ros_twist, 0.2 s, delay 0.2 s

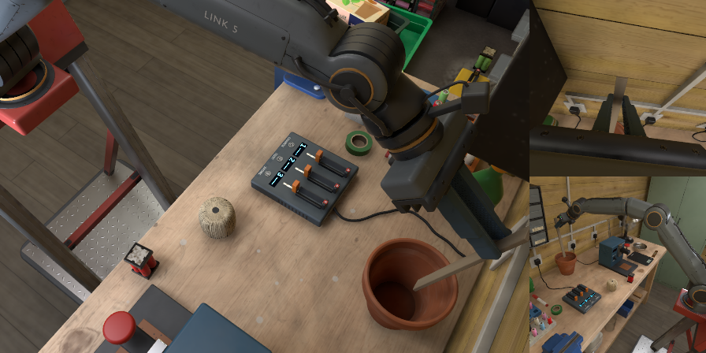R 963 87 360, 78 0 -63, 0 -100 0, 20. Camera 869 -255 877, -31 43 -85, 82 57 -2

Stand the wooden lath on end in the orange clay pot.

twist: {linear: {x: 0.045, y: 0.002, z: -0.174}, angular: {x: 0.00, y: 0.00, z: 0.00}}
gripper: {position: 0.017}
